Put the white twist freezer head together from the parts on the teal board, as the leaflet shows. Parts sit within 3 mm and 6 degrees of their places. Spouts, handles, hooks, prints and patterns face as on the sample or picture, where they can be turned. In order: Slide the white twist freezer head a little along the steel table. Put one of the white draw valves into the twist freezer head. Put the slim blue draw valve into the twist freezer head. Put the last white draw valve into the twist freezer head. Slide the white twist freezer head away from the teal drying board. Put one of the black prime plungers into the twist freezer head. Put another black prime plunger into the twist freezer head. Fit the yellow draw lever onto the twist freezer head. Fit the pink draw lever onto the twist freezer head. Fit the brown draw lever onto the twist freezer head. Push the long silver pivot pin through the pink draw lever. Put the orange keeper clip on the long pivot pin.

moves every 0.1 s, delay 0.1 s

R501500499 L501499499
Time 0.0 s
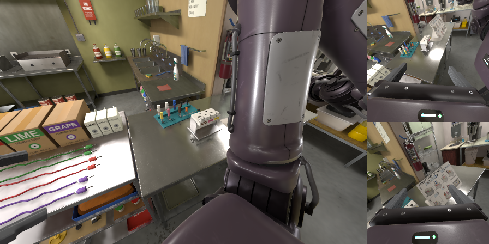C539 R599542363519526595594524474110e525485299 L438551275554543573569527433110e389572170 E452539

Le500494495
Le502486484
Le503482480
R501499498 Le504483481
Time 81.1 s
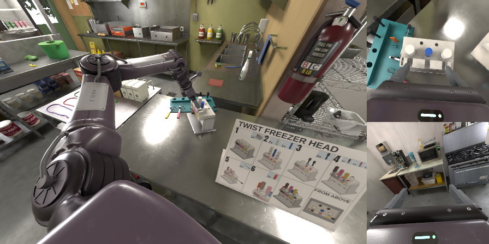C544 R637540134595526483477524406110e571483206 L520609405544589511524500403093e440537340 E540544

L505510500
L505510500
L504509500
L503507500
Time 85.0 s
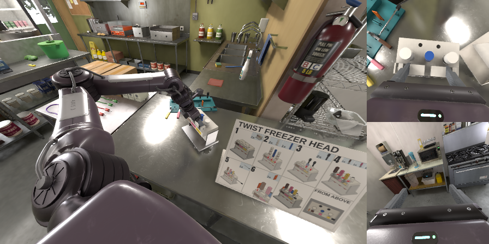C544 R637540133595526483477524406110e570483204 L518616373540589523549500413088e422544332 E540544

L487499470500493501500
L487499470499494501500
L486499470499494501500
L486499470499493501500
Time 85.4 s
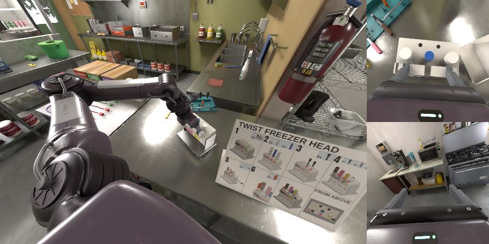C544 R637540134595526483477524406110e570483205 L513616363537588529561500421088e416546329 E540544

L487499472499493501500
L489499474499495501500
L490499477499495501500
L491499480499495501500
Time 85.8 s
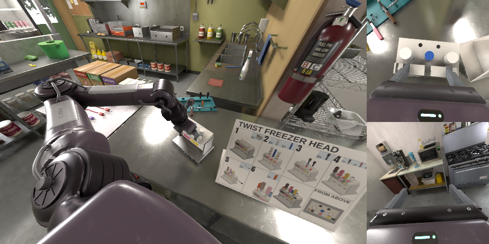C544 R637540134595526483477524406110e571483205 L508616353533588533571500429088e412548327 E540544

L492499482499496501500
L492499484499497501500
L493499486499498501500
L494499488499499501500
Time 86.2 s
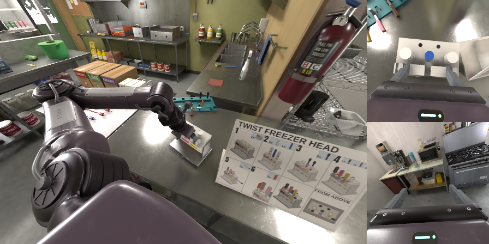C544 R637540134595526483477524406110e570483205 L505616348531588536576500434088e411549326 E540544

hold
hold
hold
L499499498500500500500
hold
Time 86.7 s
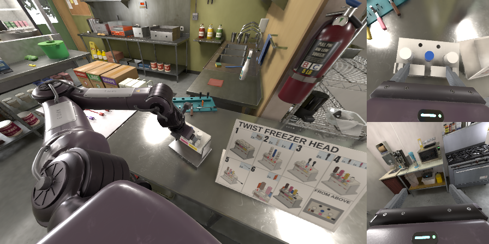C544 R637540134595526483477524406110e570483205 L505616347530588536576500436088e411549326 E540544

hold
hold
L499499498500500500510
L499499498500500500505
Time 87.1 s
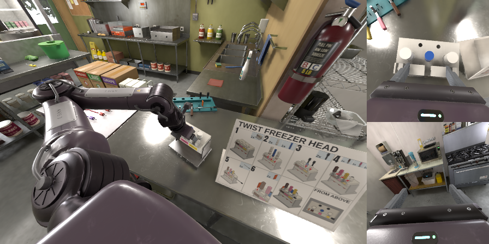C544 R637540134595526483477524406110e571483206 L505616348530588536576500436088e411549326 E540544

hold
hold
L499496499
L499491497
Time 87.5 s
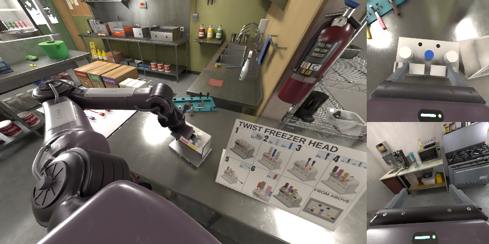C544 R637540134595526483477524406110e571483206 L505616348530588536576500436094e411549327 E540544

L498485496
L498479497
L498474499
L498470500
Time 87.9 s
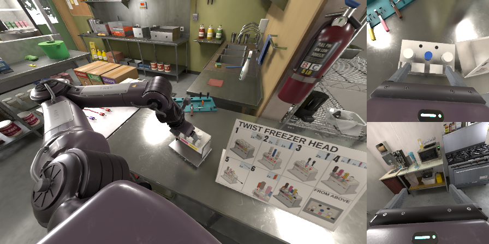C544 R637540134595526483477524406110e571483206 L504609347530588536577500436093e411548326 E540544

L498473507501498500500
L498487524503494499500
L497501540504491499500
L495511548505490499500
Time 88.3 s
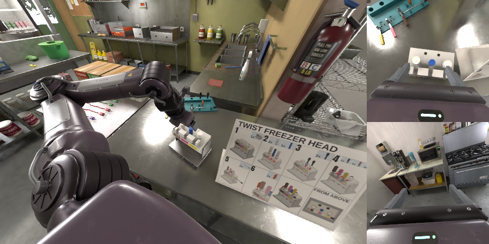C544 R637540134595526483477524406110e571483207 L504601354529587540580501440093e412547327 E540544

L494516550506489498500
L494517550506489498500
L494517550506489498500
L494517550506489498500e509496506
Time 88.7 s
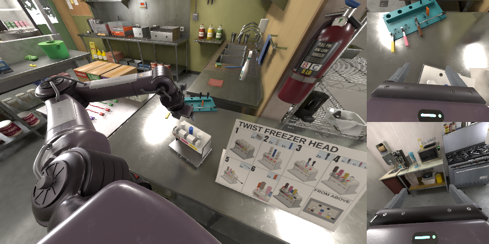C544 R637540134595526483477524406110e571483206 L502607376523583550589503454093e413548328 E540544

L494518549506489498500e512496509
L494518549506489498500
L494521548505490498500
L495522547505491499500
